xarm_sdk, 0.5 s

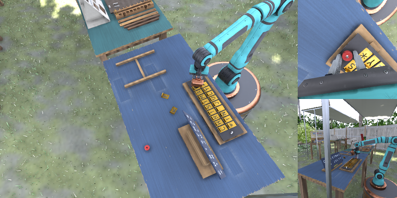R 440 -30 899, 0 0 -100, -65 76 0, 36. Base. Camera 1034 403 1918, -22 -44 -87, -80 59 -10
arm.set_servo_cartesian([439.9, -29.9, 898.5, -180.0, -0.2, -139.7])
arm.set_gripper_position(276)
base.move(0.0, 0.0, 0.0)

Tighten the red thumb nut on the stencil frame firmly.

arm.set_servo_cartesian([439.8, -29.6, 898.5, -180.0, 0.0, -192.1])
arm.set_gripper_position(0)
base.move(0.1, 0.0, 0.0)
